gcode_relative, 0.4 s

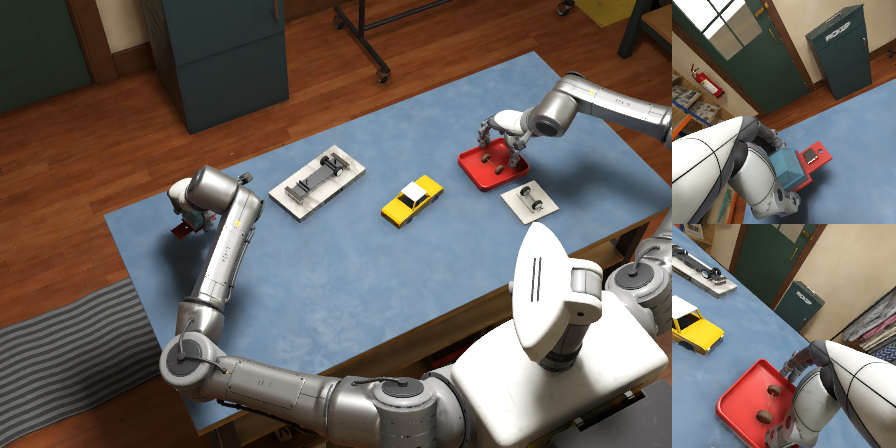R 655 -365 68, 0 0 -100, 99 15 0, 72, tips 11 7 134, 26 95 136, 7 95 136, -11 44 66. L 771 346 103, 0 0 -100, -95 -30 0, 46, tips 13 -18 134, 26 -81 136, 6 -81 136, -12 -46 60. Base. Camera -300 550 1477, 53 -27 -80, -45 -89 0

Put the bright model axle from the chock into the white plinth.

T1 G91 G1 X-73.3 Y-9.3 Z17.9 A0.1 B0.0 C-5.5 S103.4
T1 M100 (thumb) -3.0 -13.3 -0.9
T1 M100 (index) 0.1 13.9 -0.8
T1 M100 (middle) 0.1 14.0 0.1
T1 M100 (ring) 0.1 -0.2 3.5
T2 G91 G1 X0.0 Y0.0 Z0.0 A0.0 B0.0 C0.0 S31.4
